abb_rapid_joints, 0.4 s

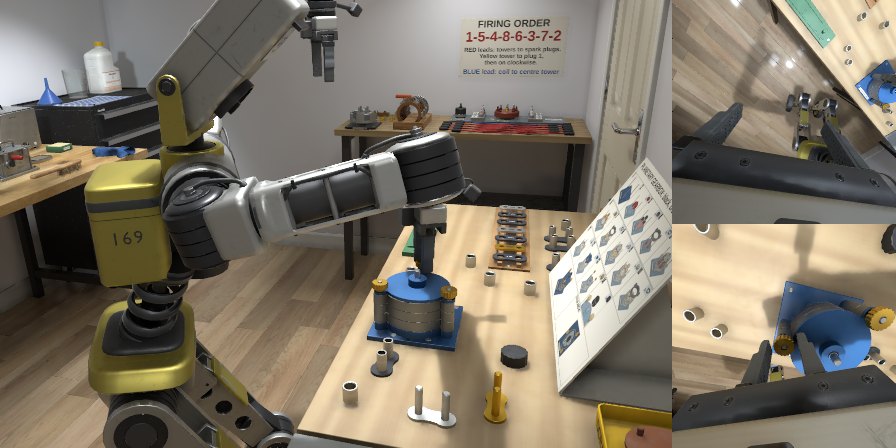R joints 106 20 -104 95 -75 80 77, 433 -43 922, 0 0 -100, -8 -100 0, 36. L joints -10 133 42 84 134 -115 24, 339 340 1230, 0 0 -100, 0 -100 0, 110. Torso joints 344. Base. Camera 54 -972 1366, 21 91 -35, 97 -24 -3
T_ROB_R: MoveAbsJ [106.4,20.4,-104.4,95.4,-75.4,80.2,76.6], vmax, fine, tool0;
T_ROB_R: g_MoveTo 36.2;
T_ROB_L: MoveAbsJ [-9.7,132.6,41.9,84.1,133.8,-115.1,24.5], vmax, fine, tool0;
T_ROB_L: g_MoveTo 110.0;
Set_torso [343.9];
Set_base [0.0,0.0,0.0];

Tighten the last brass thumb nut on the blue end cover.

T_ROB_R: MoveAbsJ [102.8,21.2,-100.0,95.4,-78.5,83.6,23.3], vmax, fine, tool0;
Set_base [-0.2,0.0,0.0];
